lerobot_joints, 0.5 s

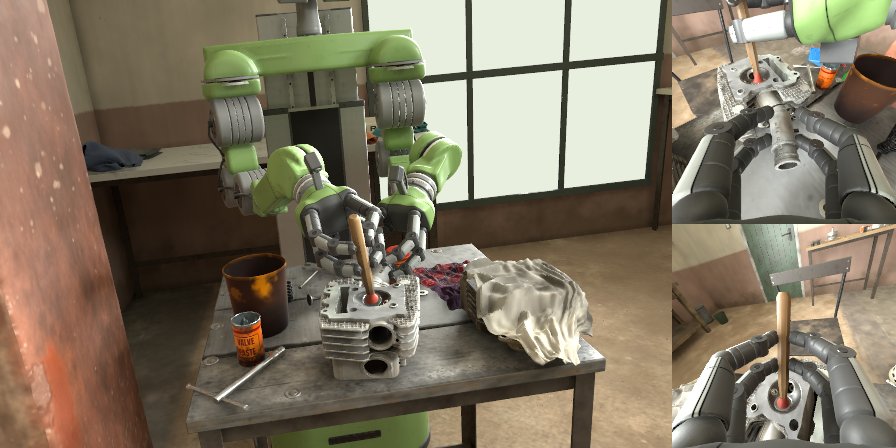R joints -16 -13 96 31 12 -48 116, 722 -14 167, 92 26 -29, 20 -96 -21, 7, tips 18 -12 146, 18 12 146, -18 11 146, -18 -13 145. L joints -3 -30 87 65 60 -87 82, 594 32 97, 64 -58 -50, -67 -74 0, 22, tips 19 19 147, 18 -19 147, -18 -20 146, -18 20 147. Torso joints 411. Base. Camera 1329 -98 398, -95 9 -29, 12 99 -9
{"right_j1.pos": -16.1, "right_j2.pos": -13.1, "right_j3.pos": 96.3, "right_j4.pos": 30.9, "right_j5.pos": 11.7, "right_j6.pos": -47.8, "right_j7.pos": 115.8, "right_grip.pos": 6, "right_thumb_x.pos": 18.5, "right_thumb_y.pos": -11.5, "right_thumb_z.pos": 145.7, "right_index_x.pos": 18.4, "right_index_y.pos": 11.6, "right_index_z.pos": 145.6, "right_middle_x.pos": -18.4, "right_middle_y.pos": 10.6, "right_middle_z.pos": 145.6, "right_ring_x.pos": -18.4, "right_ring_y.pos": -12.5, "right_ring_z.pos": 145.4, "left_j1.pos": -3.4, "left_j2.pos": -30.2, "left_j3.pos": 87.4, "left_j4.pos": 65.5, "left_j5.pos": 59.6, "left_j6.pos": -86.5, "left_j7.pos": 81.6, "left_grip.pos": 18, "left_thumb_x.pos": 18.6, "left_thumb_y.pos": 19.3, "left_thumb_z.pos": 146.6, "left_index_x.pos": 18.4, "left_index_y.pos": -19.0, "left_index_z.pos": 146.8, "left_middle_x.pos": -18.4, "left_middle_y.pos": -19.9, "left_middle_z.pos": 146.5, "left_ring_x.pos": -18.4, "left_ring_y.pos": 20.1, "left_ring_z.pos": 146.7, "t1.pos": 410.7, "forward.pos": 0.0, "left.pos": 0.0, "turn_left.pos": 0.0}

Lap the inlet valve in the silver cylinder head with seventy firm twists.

{"right_j1.pos": -26.0, "right_j2.pos": -3.8, "right_j3.pos": 90.8, "right_j4.pos": 27.3, "right_j5.pos": -19.9, "right_j6.pos": -61.7, "right_j7.pos": 146.8, "right_grip.pos": 0, "right_thumb_x.pos": 18.1, "right_thumb_y.pos": 12.5, "right_thumb_z.pos": 132.6, "right_index_x.pos": 17.4, "right_index_y.pos": -23.4, "right_index_z.pos": 123.6, "right_middle_x.pos": -18.4, "right_middle_y.pos": -23.0, "right_middle_z.pos": 123.9, "right_ring_x.pos": -17.4, "right_ring_y.pos": 24.8, "right_ring_z.pos": 121.4, "left_j1.pos": -3.4, "left_j2.pos": -29.8, "left_j3.pos": 87.2, "left_j4.pos": 65.2, "left_j5.pos": 60.0, "left_j6.pos": -86.5, "left_j7.pos": 81.2, "left_grip.pos": 18, "left_thumb_x.pos": 18.6, "left_thumb_y.pos": 19.5, "left_thumb_z.pos": 146.6, "left_index_x.pos": 18.4, "left_index_y.pos": -19.4, "left_index_z.pos": 146.8, "left_middle_x.pos": -18.4, "left_middle_y.pos": 14.1, "left_middle_z.pos": 130.5, "left_ring_x.pos": -18.4, "left_ring_y.pos": -16.0, "left_ring_z.pos": 127.6, "t1.pos": 410.5, "forward.pos": 0.0, "left.pos": 0.0, "turn_left.pos": 0.0}
